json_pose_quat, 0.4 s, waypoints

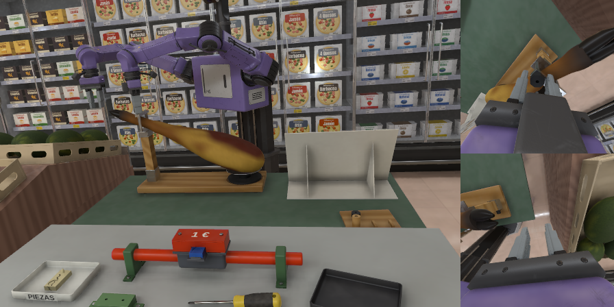R 569 -302 1172, 0 1 -100, 58 -82 0, 33. L 501 -78 1153, 0 0 -100, -40 -92 0, 37. Base. Camera 1244 1258 1383, -65 -70 -29, -71 70 -9
{"right": {"position": [0.569, -0.302, 1.172], "rotation": [0.003, -0.953, -0.303, -0.002], "gripper": 0.033}, "left": {"position": [0.501, -0.078, 1.153], "rotation": [0.001, -0.979, 0.204, 0.000], "gripper": 0.037}, "base": [0.000, 0.000, 0.000]}

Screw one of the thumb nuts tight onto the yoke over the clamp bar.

{"right": {"position": [0.569, -0.301, 1.173]}, "left": {"position": [0.501, -0.077, 1.154], "rotation": [0.001, -0.973, -0.230, 0.000]}}
